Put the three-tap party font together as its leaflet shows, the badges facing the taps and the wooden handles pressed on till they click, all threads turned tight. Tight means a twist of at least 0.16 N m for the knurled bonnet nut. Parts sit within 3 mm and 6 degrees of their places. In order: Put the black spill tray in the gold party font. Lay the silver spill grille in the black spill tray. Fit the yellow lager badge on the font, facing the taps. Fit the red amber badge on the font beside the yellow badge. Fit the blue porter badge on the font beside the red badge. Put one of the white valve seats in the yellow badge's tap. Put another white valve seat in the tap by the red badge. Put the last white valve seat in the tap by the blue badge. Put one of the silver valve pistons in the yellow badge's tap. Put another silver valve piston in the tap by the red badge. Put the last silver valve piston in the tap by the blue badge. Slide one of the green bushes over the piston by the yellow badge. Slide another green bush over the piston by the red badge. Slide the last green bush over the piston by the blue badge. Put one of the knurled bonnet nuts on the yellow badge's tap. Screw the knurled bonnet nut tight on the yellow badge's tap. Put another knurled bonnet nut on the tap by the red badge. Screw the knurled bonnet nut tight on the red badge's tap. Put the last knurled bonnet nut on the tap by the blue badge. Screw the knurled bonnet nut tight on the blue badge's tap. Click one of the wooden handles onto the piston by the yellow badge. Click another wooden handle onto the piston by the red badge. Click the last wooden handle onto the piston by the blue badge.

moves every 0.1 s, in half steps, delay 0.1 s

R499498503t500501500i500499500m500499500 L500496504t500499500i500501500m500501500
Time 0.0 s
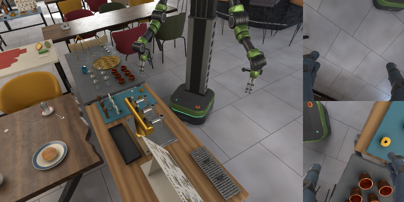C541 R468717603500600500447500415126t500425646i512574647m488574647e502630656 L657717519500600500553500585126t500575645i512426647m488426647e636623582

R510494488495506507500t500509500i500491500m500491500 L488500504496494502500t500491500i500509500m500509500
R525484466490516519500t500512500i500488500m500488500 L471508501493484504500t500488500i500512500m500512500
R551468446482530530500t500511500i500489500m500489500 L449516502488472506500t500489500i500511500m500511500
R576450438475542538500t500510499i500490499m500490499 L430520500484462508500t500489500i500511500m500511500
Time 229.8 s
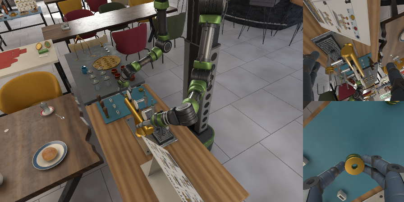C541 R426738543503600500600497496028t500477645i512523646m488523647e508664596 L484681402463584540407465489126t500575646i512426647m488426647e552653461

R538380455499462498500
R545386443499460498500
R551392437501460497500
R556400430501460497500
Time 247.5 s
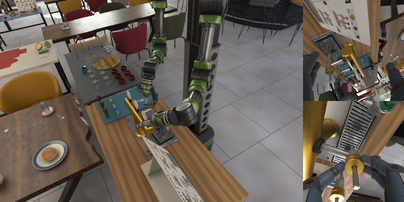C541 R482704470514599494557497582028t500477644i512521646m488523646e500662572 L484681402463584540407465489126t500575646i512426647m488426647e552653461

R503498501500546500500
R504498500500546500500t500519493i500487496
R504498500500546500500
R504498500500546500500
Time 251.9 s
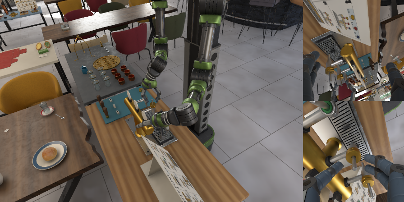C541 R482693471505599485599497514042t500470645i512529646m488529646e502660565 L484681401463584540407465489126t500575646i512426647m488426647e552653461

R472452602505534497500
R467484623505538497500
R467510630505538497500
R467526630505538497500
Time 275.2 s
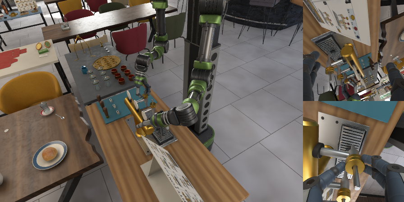C541 R468704494514599492568496573028t500478644i512523646m488524646e503664591 L484681402463584540407465489126t500575646i512426647m488426647e552653461

R504498503498548501500i500485495m500482494
R504498503498550501500
R504498503500550500500
R503498501500550500500
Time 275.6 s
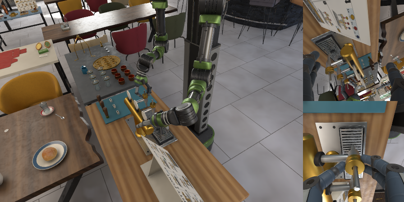C541 R468704495511599488584497555027t500478644i512522646m488524646e504664592 L484681402463584540407465489126t500575646i512426647m488426647e552653461

R503498501500548500500
R504498500500550500500
R504498500500550500500i500488496m500481493
R504496495498550501500
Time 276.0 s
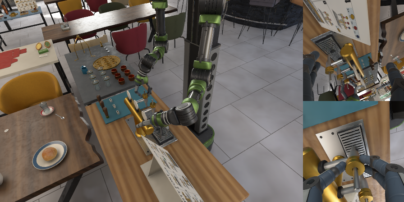C541 R468704496507599486596497527026t500478644i512519645m488525647e503664591 L484681402463584540407465489126t500575646i512426647m488426647e552653461

R505496493498550501500i500491497m500479493
R504496491498550501500
R503496489497550499500i500490497m500481495
R504496487497550499500
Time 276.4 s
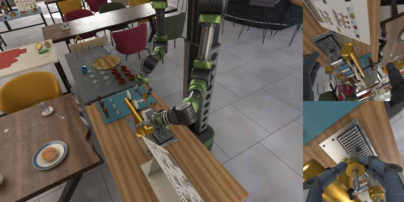C541 R469705497503599485600497499024t500479644i512516645m488526646e503664588 L484681402463584540407465489126t500575646i512426647m488426647e552653461

R503496485498550501500
R501496484498550501500
R500496482498550501500
R500496482496550502500
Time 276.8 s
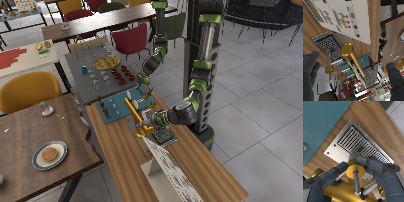C541 R469705498499599486596497472022t500481643i512513644m488527647e502664584 L484681402463584539407465489126t500575646i512426647m488426647e552653461

R499494480496542502500
R496494479496528502500
hold
Rt500517494i500496498m500478494
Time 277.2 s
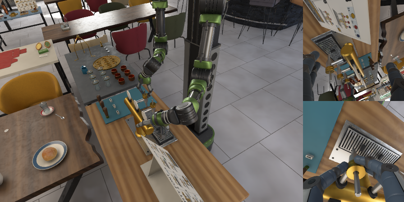C541 R470705498496599487589497454019t500482643i512510643m488527647e502663581 L484681402463584539407465489126t500575646i512426647m488426647e552653461

hold
hold
R499500498500500500500
hold
hold
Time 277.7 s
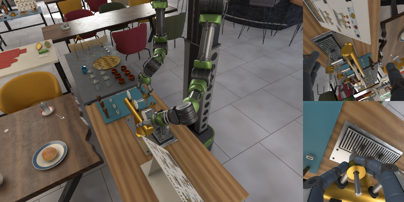C541 R470705498496599487588497453018t500483643i512509643m488527647e502663580 L484681402463584540407465489126t500575646i512426647m488426647e552653461

hold
R500500500500500500500
hold
R500500500
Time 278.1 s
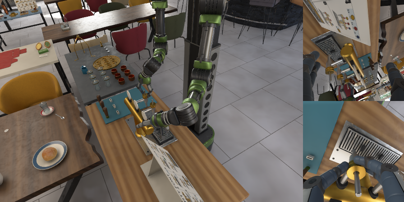C541 R470705498496599487588497453018t500483643i512509643m488527647e502663581 L484681401463584540407465489126t500575646i512426647m488426647e552653461

Rt500517494i500499500m500476493
R501500502
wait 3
Rt500513495m500480495
Rt500505498m500492499
Rt500499500i500501500m500501500
Rt500498500i500502500m500502500
Rt500497500i500504501m500503500
Rt500496500i500505501m500504500
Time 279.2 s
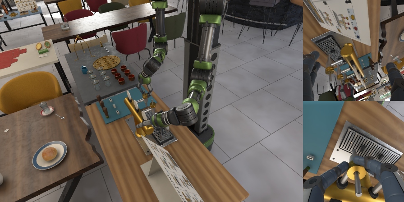C541 R470705498496599487588497453019t500482644i512508642m488530648e502663581 L484681402463584540407465489126t500575646i512426647m488426647e552653461

Rt500490501i500517503m500506499
Rt500490501i500522503m500502499
Ri500520503m500498499
Ri500508502m500495500
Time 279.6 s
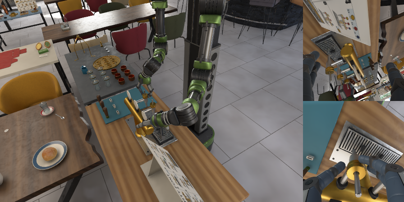C541 R470705498496599487588497453037t500474645i512522645m488534647e502663581 L484681401463584540407465489126t500575646i512426647m488426647e552653461

R499498503500498500500i500501501
R496496493496488500500i500498500m500497500
R492494481494474501500i500498500
R494494480494462501500
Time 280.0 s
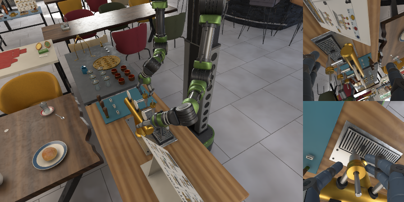C541 R470705498496599487589497455042t500470645i512530647m488530647e502663581 L484681402463584540407465489126t500575646i512426647m488426647e552653461

R496496488496458502500
R499498498498468501500
hold
hold
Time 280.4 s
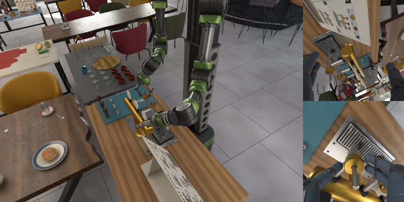C541 R469704495499599484597497475041t500470645i512529647m488529647e502664583 L484681401463584540407465489126t500575646i512426647m488426647e552653461

R501498502500498500500
hold
hold
Rt500504501i500495500m500494500
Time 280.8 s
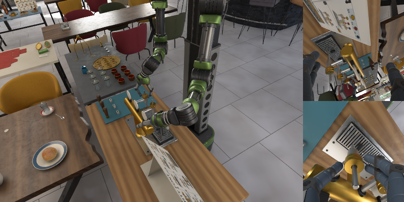C541 R469704495500599484597497478041t500470645i512529647m488529647e502664583 L484681402463584540407465489126t500575646i512426647m488426647e552653461

hold
Rt500504501i500495500m500494500
Rt500505500i500495500m500494500
Rt500501500i500499500m500494500
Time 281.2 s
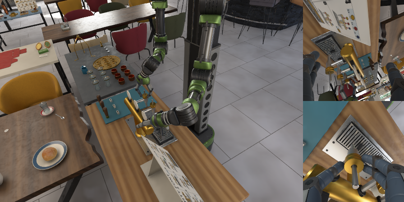C541 R469704495500599484597497478033t500474646i512525647m488524647e502664583 L484681402463584540407465489126t500575646i512426647m488426647e552653461

Rt500504499i500497499m500497499
Rt500513496i500491497m500491497
Rt500521492i500485495m500486494
R500500504500506500500t500523491i500483495m500483494
R500500504500522500500i500483495
R502498504500536500500m500483494
R502498504500544500500
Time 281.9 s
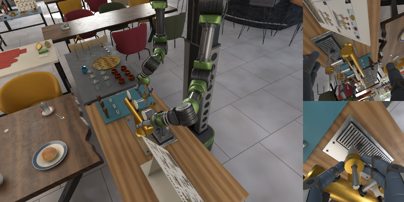C541 R469704495499599484596497474028t500477645i512523646m488522647e502664583 L484681401463584540407465489126t500575646i512426647m488426647e552653461

R502498504500540500500
R502498504498528501500
hold
hold
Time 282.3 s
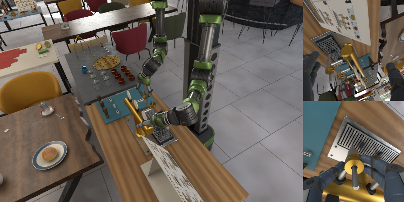C541 R469704495496599485589497454028t500477645i512521646m488522647e502663580 L484681402463584540407465489126t500575646i512426647m488426647e552653461

R500498500500502500500
hold
Rt500517494i500489496m500485495
Rt500507498i500496499m500494499
Rt500499500i500501500m500501500
Rt500498500i500502500m500502500
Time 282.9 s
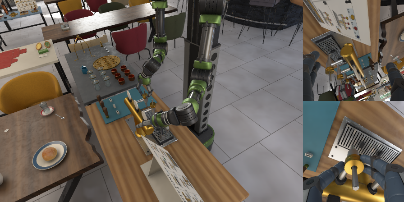C541 R469704495495599485588497452029t500476645i512521646m488523647e502663579 L484681402463584540407465489126t500575646i512426647m488426647e552653461

Rt500497500i500503500m500503500
Rt500497500i500504500m500504500
R499500503t500496500i500506500m500504500
Ri500504500
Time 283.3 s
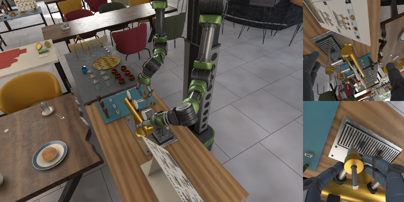C541 R469704495495599485588497452036t500472645i512525646m488527647e502663579 L484681401463584540407465489126t500575646i512426647m488426647e552653461

hold
hold
R501496502
R501478502500494500500
R499452503500488500500
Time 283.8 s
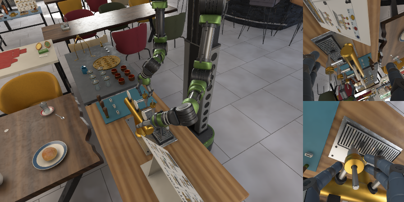C541 R469704495495599485588497452041t500470645i512529646m488529647e502663579 L484681401463584540407465489126t500575646i512426647m488426647e552653461

R497418504500480500500
R489394506502474499500
R454408511504474498500
R414444518505478497500
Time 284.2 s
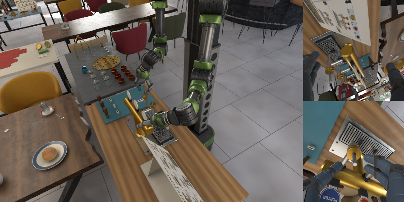C541 R468691495497599485593497463041t500470645i512529646m488529647e501663578 L484681402463584540407465489126t500575646i512426647m488426647e552653461

R382488521505482497500
R372516522505484497500
R370538523506484499500
R371548520506486499500
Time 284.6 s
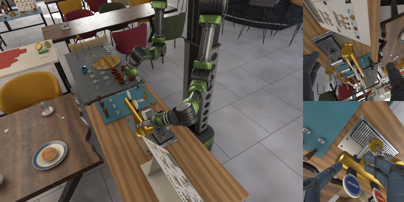C541 R449688498501599488596495473041t500470645i512529646m488529647e497662575 L484681401463584540407465489126t500575646i512426647m488426647e552653461

R372556519506486499500
R375562516506486499500
R376568513506484499500
R379570511506484499500
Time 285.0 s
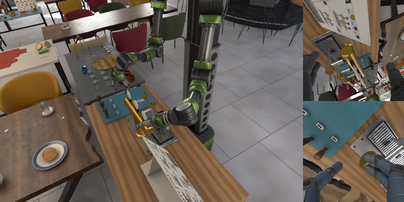C541 R428698500504600493598495481041t500470645i512529646m488529647e491661572 L484681401463584540407465489126t500575646i512426647m488426647e552653461

R380574508505484497500
R383576505505486497500
R386580499504486500500
R392582491504486500500
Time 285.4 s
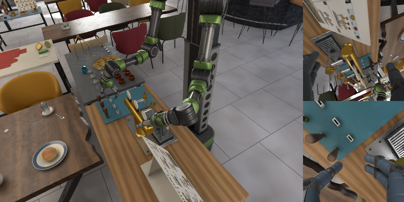C541 R407710501507600497599493490041t500470645i512529646m488529647e481657566 L484681402463584540407465489126t500575646i512426647m488426647e552653461

R409574486503488501500
R432560486
R460538489500496500500
hold
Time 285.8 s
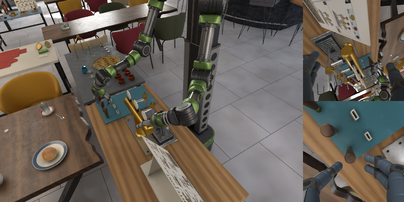C541 R392722499508600500600492496041t500470645i512529646m488529647e468650558 L484681401463584540407465489126t500575646i512426647m488426647e552653461

R496506500
hold
hold
hold
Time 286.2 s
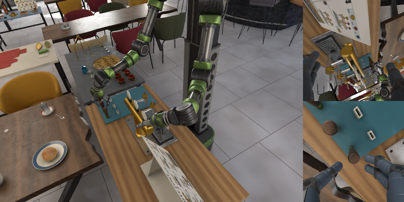C541 R391724499508600500600492497041t500470645i512529646m488529647e466648557 L484681402463584540407465489126t500575646i512426647m488426647e552653462

R503510501
R506524499499502503500
R507540501
R505550502
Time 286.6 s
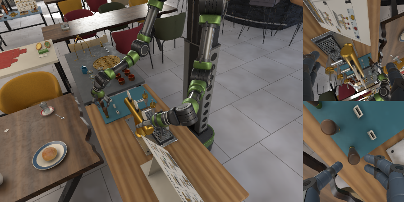C541 R391726498507600500600493496041t500470645i512529646m488529647e466648556 L484681402463584540407465489126t500575646i512426647m488426647e552653461

R502544504500500500500
R502532504
R501516502
R501506502
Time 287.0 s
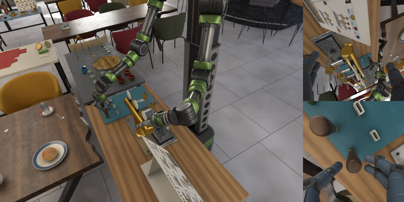C541 R392733498507600500600493496041t500470645i512529646m488529647e464646554 L484681401463584540407465489126t500575646i512426647m488426647e552653461

hold
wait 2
Rt500505500i500496500m500494499
hold
Ri500496500m500495500
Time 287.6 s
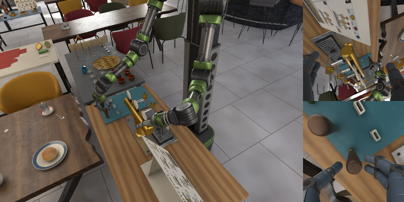C541 R392734498507600500600493496040t500471645i512528646m488528647e464646554 L484681402463584540407465489126t500575646i512426647m488426647e552653461

Rt500505500i500496500m500496500
Ri500496500m500496500
Rt500504500i500496500m500495500
Rt500504500i500496500m500496500
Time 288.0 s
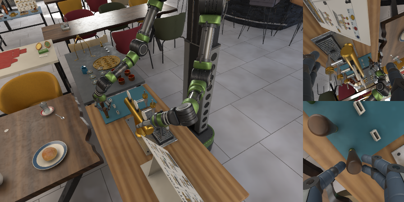C541 R392734498507600500600493496028t500477645i512523646m488522646e464646554 L484681402463584540407465489126t500575646i512426647m488426647e552653461

Rt500502500i500496500m500496500
Rt500499500i500499500m500501500
Rt500509497i500494498m500494498
Rt500518493i500488496m500487495
Rt500525489i500482494m500481493
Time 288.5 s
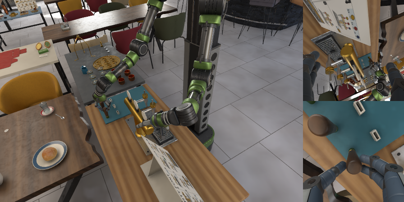C541 R392734498507600500600493496024t500478645i512520646m488519646e464646554 L484681402463584540407465489126t500575646i512426647m488426647e552653461

R499492503t500523490i500482493
R499478503i500481493m500481493
R502464504
R502452504
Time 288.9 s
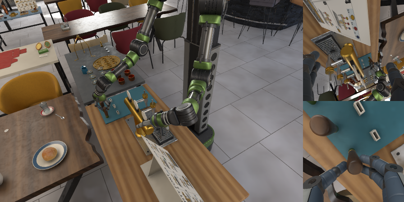C541 R391732498507600500600493496020t500481644i512520646m488518646e464646554 L484681401463584540407465489126t500575646i512426647m488426647e552653461

R502454504
hold
R501486502
hold
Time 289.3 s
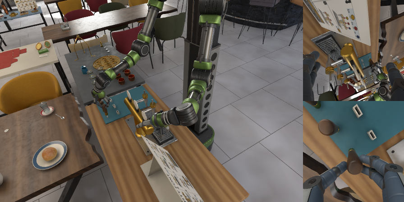C541 R392726498507600500600493496020t500481644i512520646m488518646e466648556 L484681402463584540407465489126t500575646i512426647m488426647e552653461

hold
hold
R503462501500494500500
R506426499500488500500
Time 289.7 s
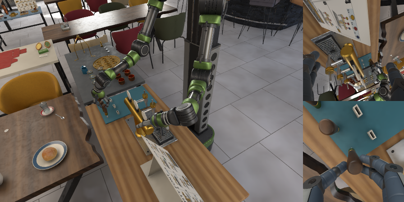C541 R392726498507600500600493496020t500481644i512520646m488518646e466648556 L484681401463584540407465489126t500575646i512426647m488426647e552653461

R513390495500482500500
R523374492499480498500
R536366486499478498500
R548368479501476497500
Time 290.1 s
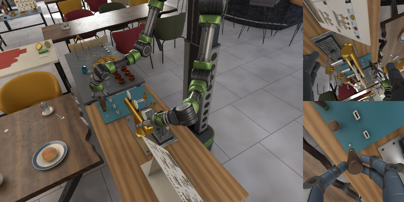C541 R394708497507600500600493506020t500481644i512520646m488518646e469651559 L484681402463584540407465489126t500575646i512426647m488426647e552653461

R560374473502476499500
R569378468502476499500
R580386463502476499500
R589394458501476497500
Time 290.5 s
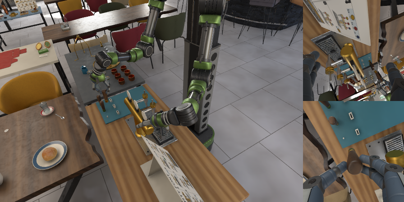C541 R404687492506600502598493520020t500481644i512520646m488518646e473652558 L484681402463584540407465489126t500575646i512426647m488426647e552653461

R598404453501476497500
R603412451499476498500
R608420448499476498500
R612428446501476497500
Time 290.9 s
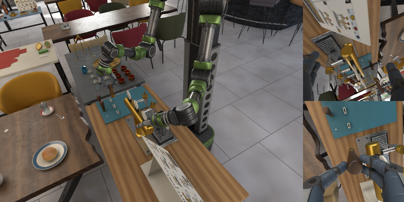C541 R420671484506600503594493533020t500481644i512520646m488518646e476651554 L484681401463584540407465489126t500575646i512426647m488426647e552653461

R615438444501476497500
R619446442501476497500
R621454441500476500500
R622460440500476500500t500521491i500481492
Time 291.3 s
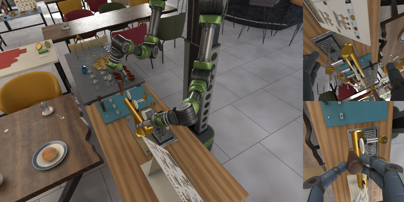C541 R439661474507600504588492546020t500481644i512520646m488518646e482650548 L484681401463584540407465489126t500575646i512426647m488426647e552653461

R625468441501478497500
R626476439501478497500
R628484438499476498500
R628494438499476498500
